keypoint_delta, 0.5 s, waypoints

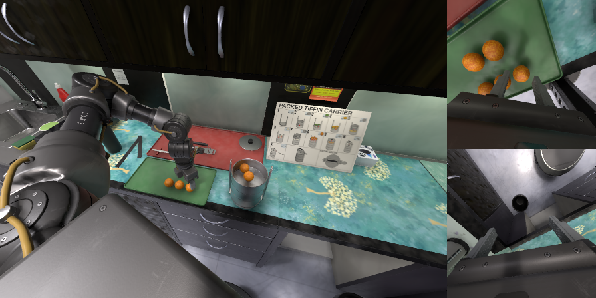R 605 330 -108, 0 100 0, -84 0 54, 110. L -149 600 411, -1 100 -1, 59 0 -81, 48. Base. Head 33 44. Camera 658, 0 69 72, 100 0 0

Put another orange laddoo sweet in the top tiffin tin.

R500500500 L500517499500500501500500501 B500500500
